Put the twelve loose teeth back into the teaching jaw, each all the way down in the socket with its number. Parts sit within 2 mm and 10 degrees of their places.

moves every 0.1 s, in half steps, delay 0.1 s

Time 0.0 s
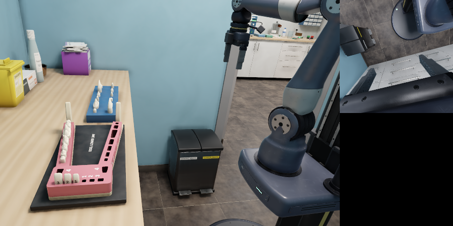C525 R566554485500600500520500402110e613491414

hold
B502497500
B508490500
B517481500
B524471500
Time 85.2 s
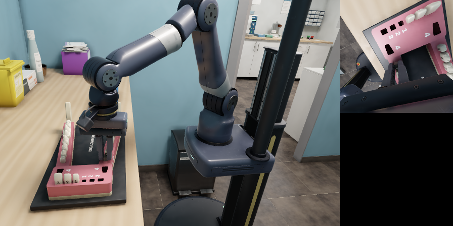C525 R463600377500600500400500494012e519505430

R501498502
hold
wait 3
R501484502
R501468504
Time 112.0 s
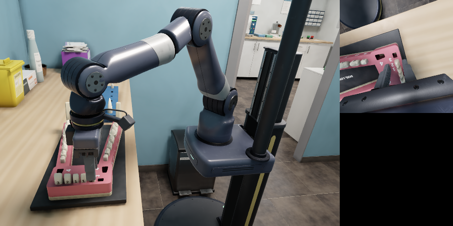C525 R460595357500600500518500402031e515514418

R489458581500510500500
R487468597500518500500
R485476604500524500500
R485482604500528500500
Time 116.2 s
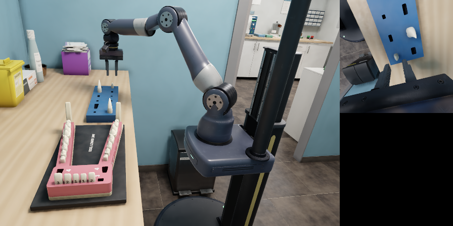C525 R431591538500600500402500482031e503514495

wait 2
R502508499
R500522500
R500536500
R500544500
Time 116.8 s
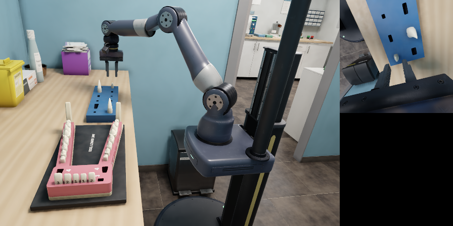C525 R431593538500600500402500482031e502515495

R500544500
R502540499
R502530499
R502522499
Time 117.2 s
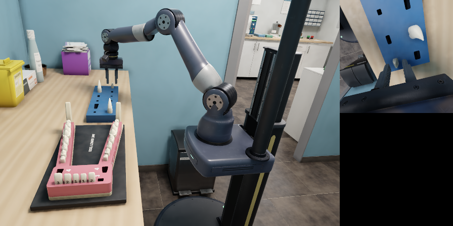C525 R431603538500600500402500482031e500517496

R502512499
R502506499
hold
R502500499
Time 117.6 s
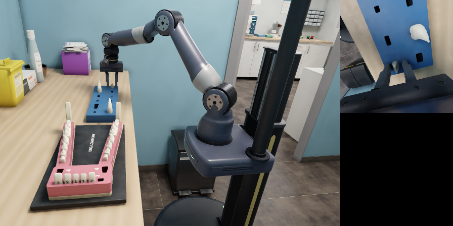C525 R431606538500600500402500482031e500518497

R502498499500500500469
hold
hold
hold
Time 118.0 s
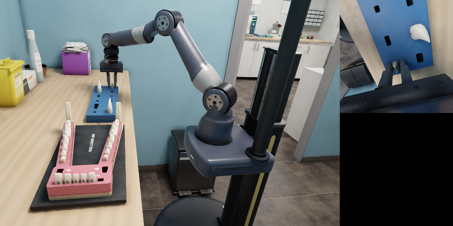C525 R431606538500600500402500482016e500518497

hold
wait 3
R502486499
R502470499
R502450499
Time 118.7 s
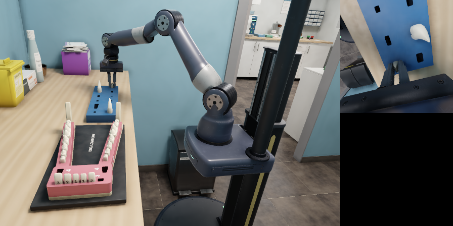C525 R431606538500600500402500482013e500518497

R502440495
R506438481
R509444460500498500500
R514454433500492500500
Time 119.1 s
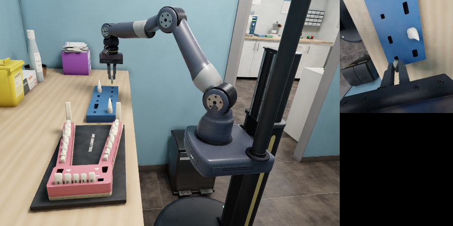C525 R431594536500600500402500482013e503514494

R518464410499484498500
R521472401499478498500
R521480396500474500500
R521486396498472501500
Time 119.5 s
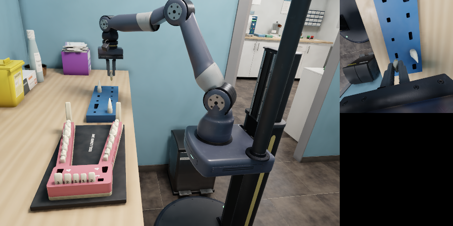C525 R434586521500600500404500473013e510506484

R521486394498470501500
R520488397500472500500
R521490394500470500500
R521492396497470499500
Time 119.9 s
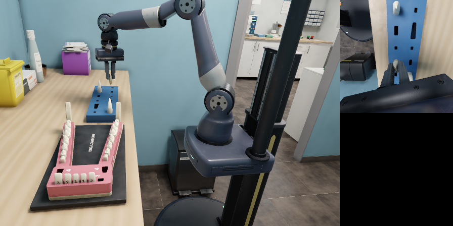C525 R439582495500600501413500451013e518499474

R522494398497472499500
R521496396500472500500
R521496394500470500500
R521496394498470501500
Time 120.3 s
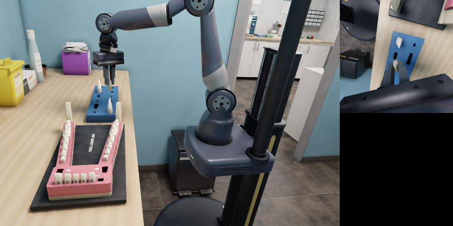C525 R443581472500600501426500433013e524496466

R520496397497472499500
R520496397499472498500
R521498396500470500500
R521500396498470501500
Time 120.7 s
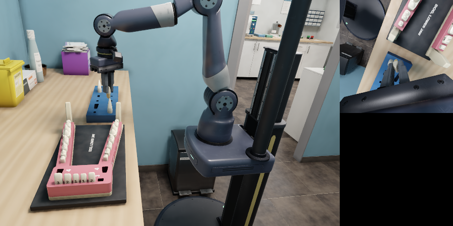C525 R447581451500600500441500420013e528495460

R521500396498470501500
R520502399497472499500
R520502397499472498500
R520502397500472500500
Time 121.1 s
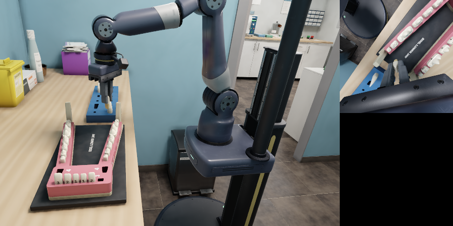C525 R452581425500600500463500407013e528495453

R520502397498470501500
R519504395498470501500
R520504397498470501500
R520506399498472501500
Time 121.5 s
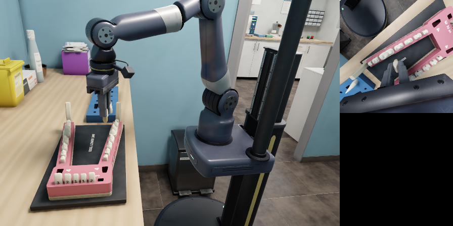C525 R457582402500600501485501401013e526498445

R520508399499472498500
R520510399499472498500
R520512399498474501500
R520514405498480501500
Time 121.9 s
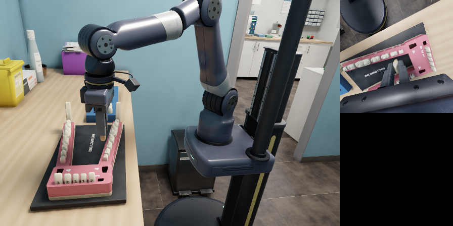C525 R461584378500600501507501400013e522503433

R517520413498488501500
R512526434498494501500
R510528458
R506526481
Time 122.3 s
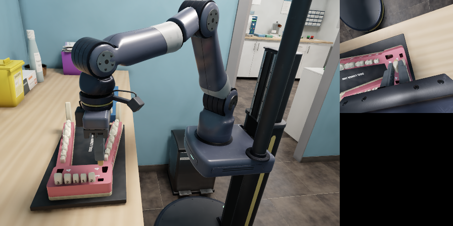C525 R465589359500600500518500402013e519509422

R502522495
R501512502
hold
hold
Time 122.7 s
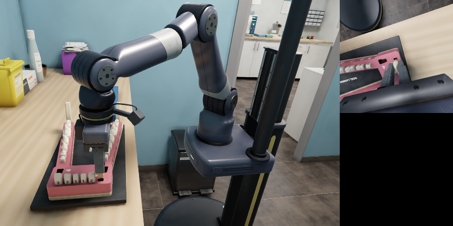C525 R465593356500600500518500402013e518511419

R501498502
hold
R501504502
R501508504500498500500
R501510504
R501508502
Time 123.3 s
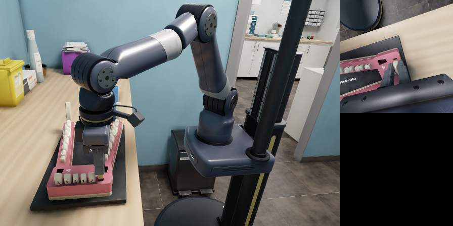C525 R465594356500600500518500402013e518511419

R501508502
R501510502
R501510502
R501508502
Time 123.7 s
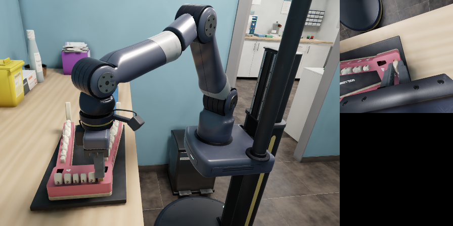C525 R465597357500600500519500402013e518512419

R503510501
R503510501
R502510499
R500508500
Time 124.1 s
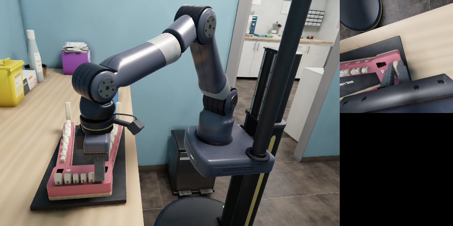C525 R465599357500600500518500402013e517512418

R500504500
hold
hold
R501498502500500500500
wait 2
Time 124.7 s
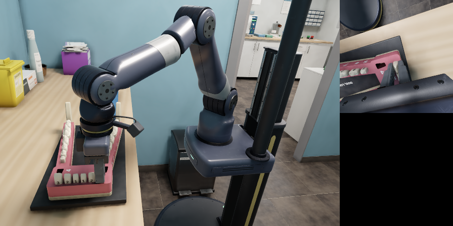C525 R465601357500600501518501402013e517513418

hold
R501498502500500500518
hold
hold
hold
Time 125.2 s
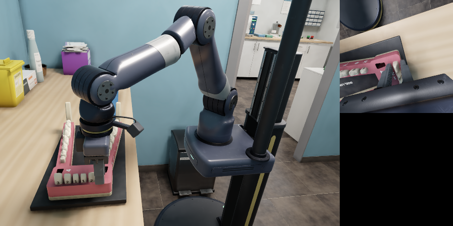C525 R465600357500600501519501402022e517513418

hold
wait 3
R502498506498500501500
hold
hold
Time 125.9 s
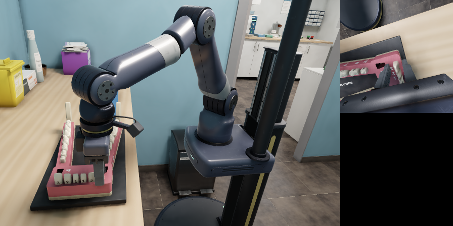C525 R465601357500600501518501402031e517513418

hold
R501486502
R501470502
R500450506
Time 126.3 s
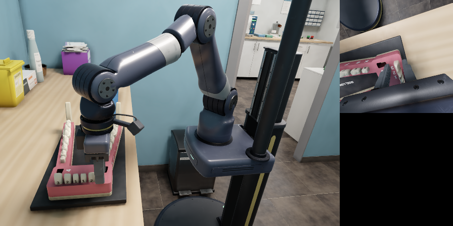C525 R465599357500600500518500402031e517512419

R500436517500504500500
R494438543500512500500
R490450565500522500500
R488464577500530500500
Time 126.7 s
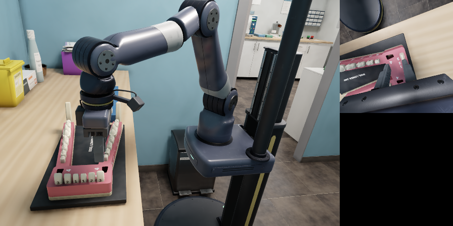C525 R464586363500600500512500401031e520508423

R487474580500534500500
R487480581500538500500
R487484581500538500500
R486488582500536500500
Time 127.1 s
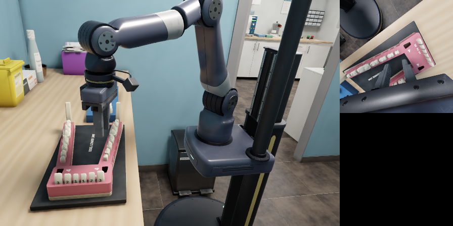C525 R461581380500600500485500401031e523502434

R484490585500538500500
R487492586500538500500
R488494583502536499500
R486496582502536499500
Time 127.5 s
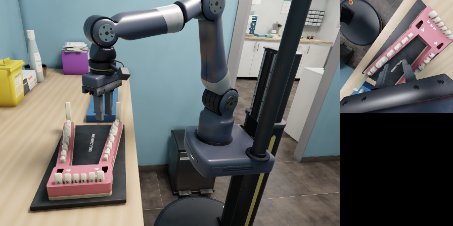C525 R458579396500600500461500408031e526498443

R486496582500538500500
R486498584500538500500
R486498584500538500500
R486502584500536500500
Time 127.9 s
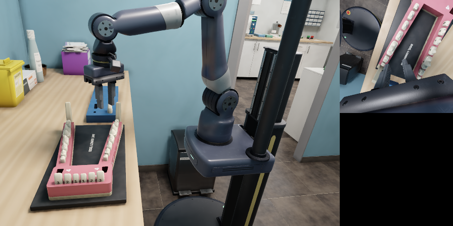C525 R454579417500600500434500425031e528496450

R486502584501536502500
R486502584503538501500
R486504582502538499500
R487508580500536500500
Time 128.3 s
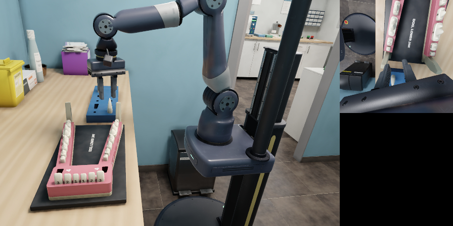C525 R451579435500600500415500447031e529495456

R486510582500536500500
R484512585500536500500
R486518584500534500500
R488528577503526501500
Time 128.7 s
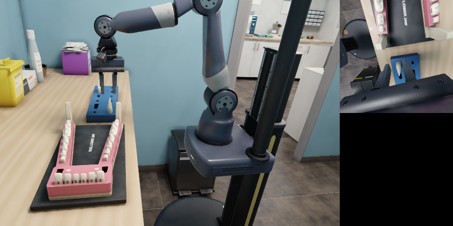C525 R447582453500600499404500472031e528495460

R491534561503514501500
R494532536
R497526516
R500514504500500500500
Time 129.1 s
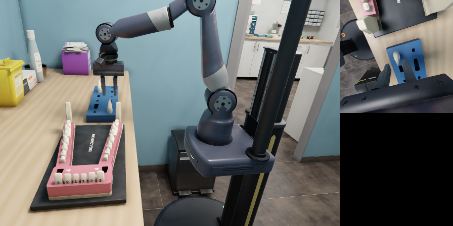C525 R445589464500600500402500482031e524496464

hold
R502500499
hold
hold
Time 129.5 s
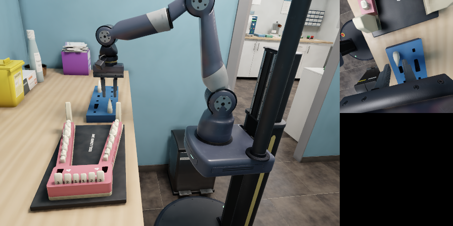C525 R445590464500600500402500482031e523497464

hold
R502500499
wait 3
R500508500
R500522500
R501536502
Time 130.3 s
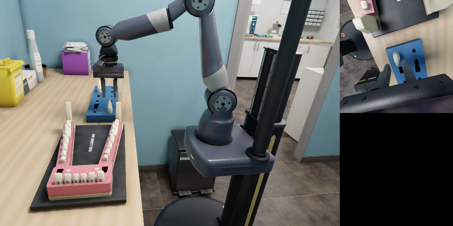C525 R445591464500600500402500482031e522497464

R501544502
R500544500
R500540500
R501532502
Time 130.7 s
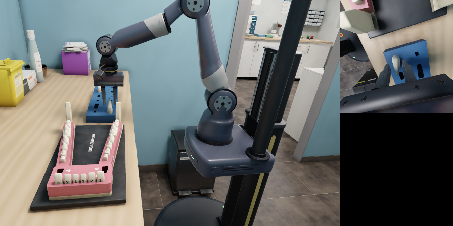C525 R445599464500600500402500482031e519498464

R503524501
R502514499
R500506500
hold
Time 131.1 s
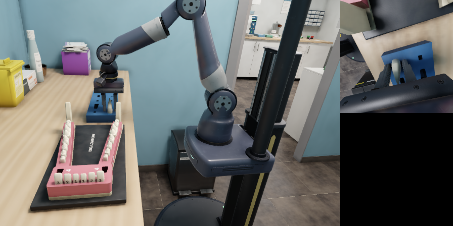C525 R445606464500600500402500482031e516500464

hold
R503498501500500500469
hold
hold
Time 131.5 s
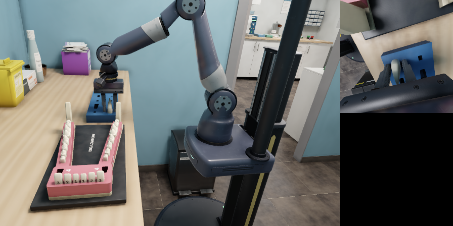C525 R445606464500600500402500482026e516500464

R500500500
hold
hold
R503486501
R503470501
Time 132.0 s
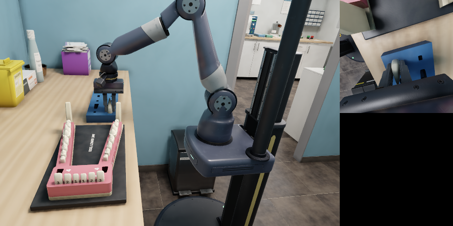C525 R445606464501600500402501482018e516500464

R501454502
R501446497
R501442480
R500446460
